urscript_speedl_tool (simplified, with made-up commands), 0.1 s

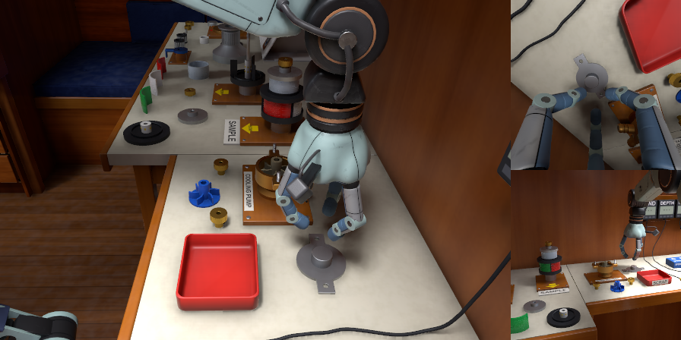R 96 338 383, 5 100 4, -52 -1 85, 33, tips 0 -24 146, 20 13 146, -22 13 146. Camera 410, 1 56 83, 100 -2 0

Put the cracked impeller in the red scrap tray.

speedl(in_tool([-0.031, 0.186, -0.104, 0.00, 0.09, 0.63]), a=5)
rq_move(193)
set_thumb([0.000, 0.000, 0.000])
set_index([0.000, 0.000, 0.000])
set_middle([0.000, 0.000, 0.000])
